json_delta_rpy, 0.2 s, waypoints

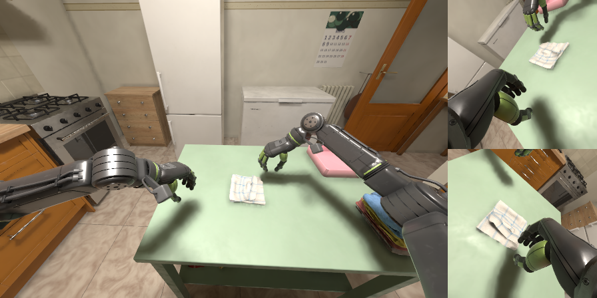R 559 -179 894, 2 -2 -100, 9 100 -2, 26, tips 15 27 124, 21 67 125, 4 69 125, -12 69 121, -27 71 109. L 405 132 931, 7 -5 -100, -85 53 -9, 36, tips 15 -21 124, 21 -72 125, 4 -73 125, -13 -73 121, -28 -75 109. Base. Camera 110 2 1310, 81 2 -58, 2 -100 0

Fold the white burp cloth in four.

{"right": {"position": {"x": -7.9, "y": 33.8, "z": -2.1}, "rotation": {"roll": 0.0, "pitch": 0.1, "yaw": -0.2}, "grip": 0.22, "thumb": {"thumb_x": 0.0, "thumb_y": -2.0, "thumb_z": 0.0}, "index": {"index_x": 1.0, "index_y": 0.0, "index_z": 0.0}, "middle": {"middle_x": 0.0, "middle_y": 1.0, "middle_z": 0.0}, "ring": {"ring_x": 0.2, "ring_y": -0.4, "ring_z": 0.0}, "little": {"little_x": 0.1, "little_y": -0.4, "little_z": 0.0}}, "left": {"position": {"x": -0.1, "y": 0.2, "z": 0.0}, "thumb": {"thumb_x": -0.1, "thumb_y": 0.6, "thumb_z": 0.1}, "index": {"index_x": 0.8, "index_y": -0.2, "index_z": 0.5}, "middle": {"middle_x": 0.0, "middle_y": -0.5, "middle_z": -0.2}, "little": {"little_x": 0.1, "little_y": -0.1, "little_z": 0.0}}}
